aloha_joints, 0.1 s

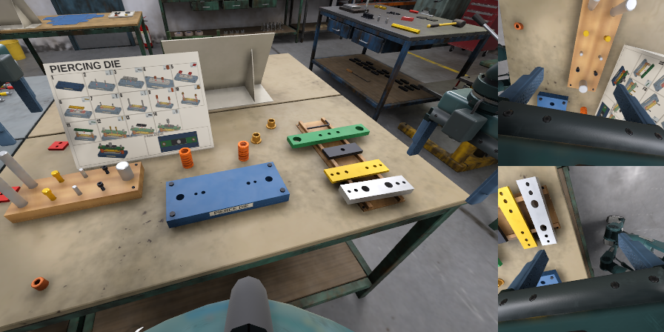R joints 126 70 -114 114 -75 96 -63, 388 -331 214, -1 0 -100, -97 -26 1, 110. L joints 108 62 -91 77 -85 107 -60, 487 437 250, -1 1 -100, 97 26 -1, 110. Torso joints 369. Base. Head 0 43. Camera 112 0 482, 73 0 -68, 0 -100 0
[1.882, 1.078, -1.594, 1.338, -1.491, 1.862, -1.043, 1.00, 2.207, 1.223, -1.986, 1.985, -1.306, 1.667, -1.103, 1.00, 0.369, 0.000, 0.000, 0.000, -0.001, 0.752]

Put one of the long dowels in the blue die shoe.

[1.880, 1.079, -1.594, 1.339, -1.491, 1.860, -1.043, 0.64, 2.207, 1.223, -1.987, 1.985, -1.306, 1.667, -1.103, 1.00, 0.369, 0.000, 0.000, 0.000, 0.000, 0.752]
